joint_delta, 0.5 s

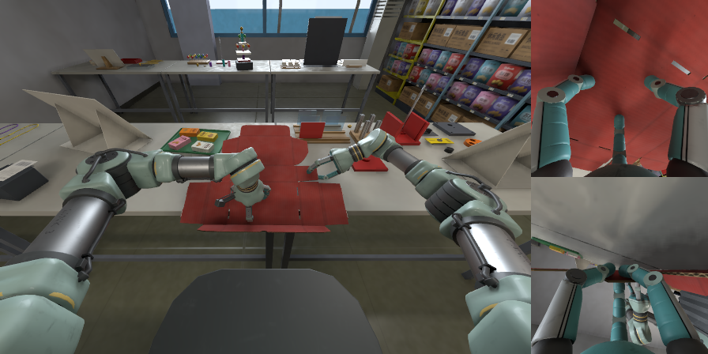R joints 73 37 -72 53 -77 90 -11, 623 -180 54, 2 82 -57, -99 11 12, 9, tips 0 -16 147, 7 3 147, -13 7 146. L joints 84 22 -89 112 -150 110 113, 498 48 24, 31 0 -95, 48 86 16, 80, tips 0 48 147, 42 -24 147, -41 -24 146. Torso joints 245. Base. Head 0 42. Camera 109 -1 507, 73 0 -68, 0 -100 0

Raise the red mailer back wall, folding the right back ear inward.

R549539444709368342934514t500528484i470483473m532482474 L491477525351638503374501t500500500i500498501m500500500 B500500500
